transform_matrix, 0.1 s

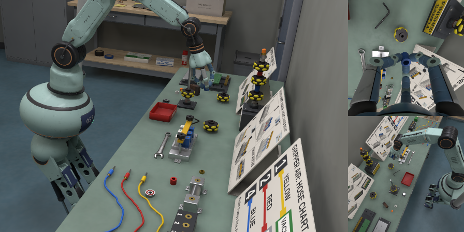R 592 15 215, 35 3 -94, 91 -24 33, 15, tips 0 -17 146, 14 8 146, -12 7 146. Base. Camera 741 -1495 755, -16 89 -42, 97 21 8
matrix: 0.214 0.913 0.346 0.592 0.971 -0.238 0.027 0.015 0.107 0.330 -0.938 0.215; gripper: 0.015; thumb: 0.000 -0.017 0.146; index: 0.014 0.008 0.146; middle: -0.012 0.007 0.146
base: 0.000 0.000 0.000

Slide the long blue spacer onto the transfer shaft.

matrix: 0.156 0.928 0.337 0.575 0.981 -0.185 0.053 0.056 0.112 0.323 -0.940 0.240; gripper: 0.001; thumb: 0.000 -0.004 0.140; index: 0.000 -0.002 0.138; middle: 0.001 -0.001 0.138
